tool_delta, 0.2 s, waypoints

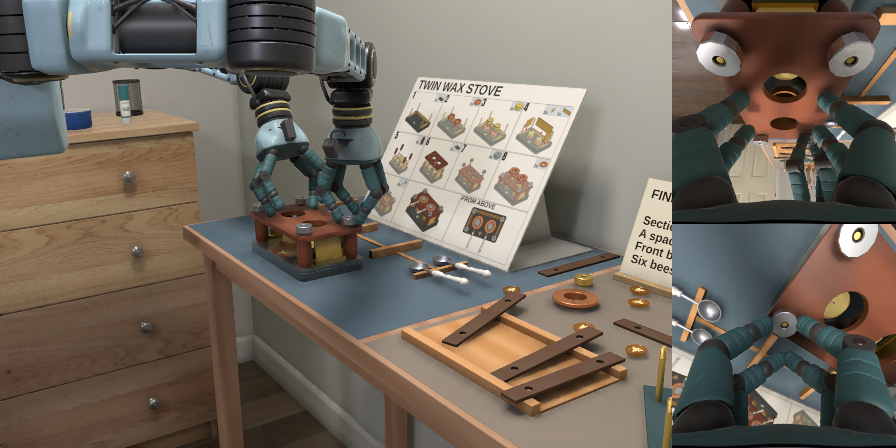R 20 274 1040, 0 100 0, -92 0 40, 17, tips 18 -16 131, 19 17 130, -19 5 127, -19 -5 127. L -72 267 1091, 23 88 -41, 87 0 49, 60, tips 19 38 131, 19 -39 131, -19 -38 131, -19 38 131. Base. Camera 1179, -1 27 96, 100 3 0

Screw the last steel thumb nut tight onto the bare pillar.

R499494500500500535485t500532481i500458470m500470476r500530476 L505500511500499500502t500503501i500501502m500500500r500499500 B500501500
